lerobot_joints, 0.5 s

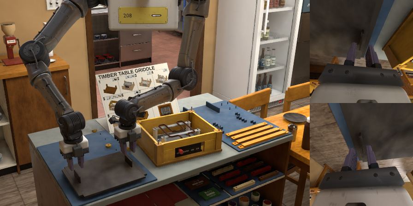R joints 49 34 -90 71 63 -58 15, 496 -251 96, 0 0 -100, -50 87 0, 28. L joints 16 -6 -48 71 8 -87 77, 386 -61 98, 0 0 -100, -50 87 0, 28. Torso joints 653. Base. Camera 1704 32 846, -92 1 -38, 1 100 0
{"right_j1.pos": 48.8, "right_j2.pos": 34.2, "right_j3.pos": -90.3, "right_j4.pos": 70.6, "right_j5.pos": 62.5, "right_j6.pos": -57.8, "right_j7.pos": 14.7, "right_grip.pos": 29, "left_j1.pos": 16.2, "left_j2.pos": -6.0, "left_j3.pos": -47.7, "left_j4.pos": 71.1, "left_j5.pos": 8.2, "left_j6.pos": -86.6, "left_j7.pos": 76.9, "left_grip.pos": 29, "t1.pos": 652.8, "forward.pos": 0.0, "left.pos": 0.0, "turn_left.pos": 0.0}

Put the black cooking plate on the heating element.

{"right_j1.pos": 47.2, "right_j2.pos": 32.0, "right_j3.pos": -90.2, "right_j4.pos": 66.1, "right_j5.pos": 62.4, "right_j6.pos": -55.6, "right_j7.pos": 12.8, "right_grip.pos": 29, "left_j1.pos": 16.4, "left_j2.pos": -6.6, "left_j3.pos": -47.7, "left_j4.pos": 66.5, "left_j5.pos": 7.7, "left_j6.pos": -82.2, "left_j7.pos": 76.4, "left_grip.pos": 29, "t1.pos": 652.6, "forward.pos": -0.1, "left.pos": 0.0, "turn_left.pos": 0.0}
